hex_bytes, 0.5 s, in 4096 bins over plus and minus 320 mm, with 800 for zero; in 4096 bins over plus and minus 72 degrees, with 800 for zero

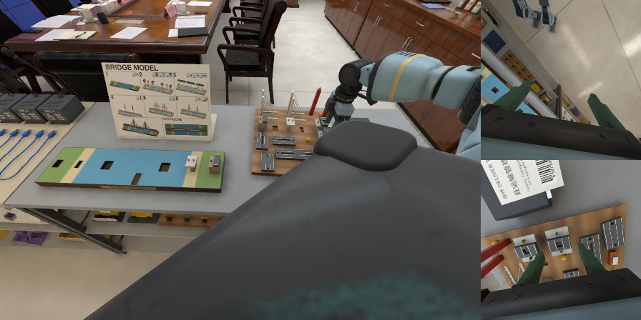R 347 479 554, 0 100 -1, -8 -1 -100, 64. L -418 207 -33, 0 100 0, -79 0 -62, 110. Base. Head -38 51. Camera 1388, 0 78 63, 100 0 0

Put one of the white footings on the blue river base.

81B7F98277FF8008076B8800800800800800800000800800800800800
